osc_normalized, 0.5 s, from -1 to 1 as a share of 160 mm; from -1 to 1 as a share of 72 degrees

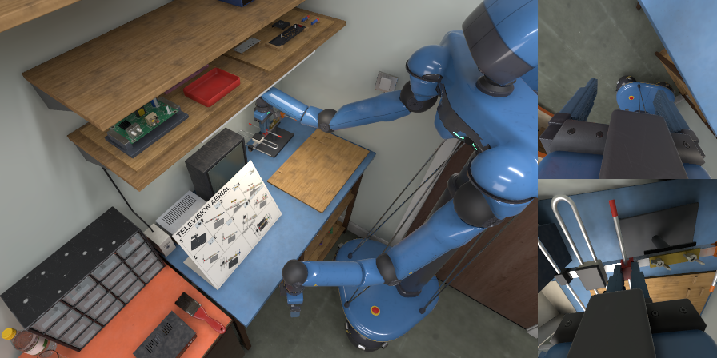R 594 -536 157, 0 0 -100, -59 -81 0, 15. L 528 260 76, 0 0 -100, 0 -100 0, 94. Base. Camera 581 631 1196, 1 -63 -77, -100 4 -4

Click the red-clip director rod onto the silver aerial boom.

[0.003, 0.001, -0.104, 0.000, 0.000, 0.000, 1.00, 0.000, 0.000, 0.000, 0.000, 0.000, 0.000, -1.00, 0.000, 0.000, 0.000]
